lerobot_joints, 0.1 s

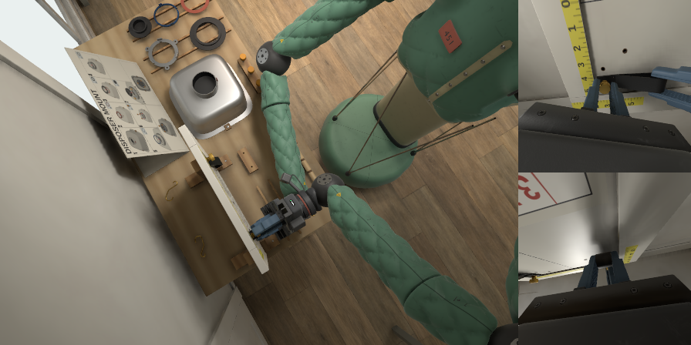R joints 44 15 -77 91 -91 -78 104, 784 117 298, 71 0 70, 0 100 0, 25. L joints 113 28 -141 126 -5 -90 -156, 784 119 386, 100 0 0, 0 33 -94, 18. Torso joints 782. Base. Camera 769 113 1261, -7 -14 -99, -86 51 -1
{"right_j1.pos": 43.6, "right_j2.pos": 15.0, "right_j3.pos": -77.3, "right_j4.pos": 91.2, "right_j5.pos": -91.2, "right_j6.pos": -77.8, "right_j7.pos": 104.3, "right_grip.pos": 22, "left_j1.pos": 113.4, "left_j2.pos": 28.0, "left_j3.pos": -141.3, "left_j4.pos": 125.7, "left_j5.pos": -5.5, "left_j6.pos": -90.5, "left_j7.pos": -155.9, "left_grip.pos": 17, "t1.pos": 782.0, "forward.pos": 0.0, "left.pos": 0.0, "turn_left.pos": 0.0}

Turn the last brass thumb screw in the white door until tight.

{"right_j1.pos": 43.7, "right_j2.pos": 14.9, "right_j3.pos": -77.3, "right_j4.pos": 91.1, "right_j5.pos": -91.1, "right_j6.pos": -77.8, "right_j7.pos": 104.2, "right_grip.pos": 0, "left_j1.pos": 115.6, "left_j2.pos": 25.3, "left_j3.pos": -144.2, "left_j4.pos": 125.5, "left_j5.pos": -3.7, "left_j6.pos": -90.5, "left_j7.pos": -162.7, "left_grip.pos": 0, "t1.pos": 781.8, "forward.pos": 0.0, "left.pos": 0.1, "turn_left.pos": 0.0}
